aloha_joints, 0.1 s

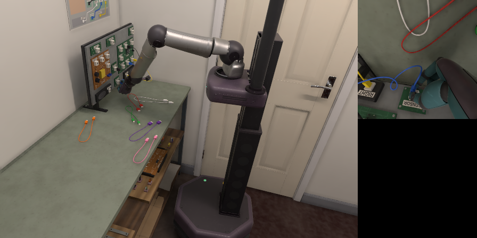R joints -13 80 -31 79 -126 13 9, 686 -216 940, 68 -73 -5, 3 10 -99, 1, tips 15 34 125, 17 55 126, 6 45 63, -10 44 55, -22 42 50. Torso joints 866. Base. Camera 144 1252 1667, 9 -84 -53, -99 -15 7
[-0.224, 1.391, -0.539, 1.376, -2.207, 0.224, 0.163, 0.01, 0.015, 0.034, 0.125, 0.017, 0.055, 0.126, 0.006, 0.045, 0.063, -0.010, 0.044, 0.055, -0.022, 0.042, 0.050, 0.866, 0.000, 0.000, 0.000]

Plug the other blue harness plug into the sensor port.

[-0.180, 1.373, -0.478, 1.389, -2.287, 0.287, 0.193, 0.00, 0.018, 0.064, 0.112, 0.022, 0.026, 0.111, 0.006, 0.045, 0.063, -0.010, 0.044, 0.055, -0.022, 0.042, 0.050, 0.866, 0.000, 0.000, 0.000]
